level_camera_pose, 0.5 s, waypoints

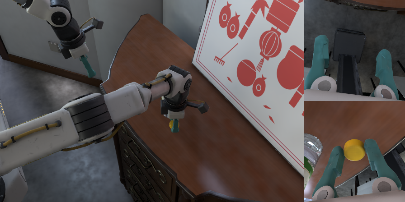R 65 796 625, 1 100 0, 2 0 -100, 30. L -199 619 708, 21 98 6, 43 -4 -90, 72. Camera 1780, -1 74 67, 100 1 0
R516699406501600500502500400030 L450655427521598506543496410072

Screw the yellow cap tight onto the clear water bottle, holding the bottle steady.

R505664415500600500526500403020 L474670429566573514527494404072
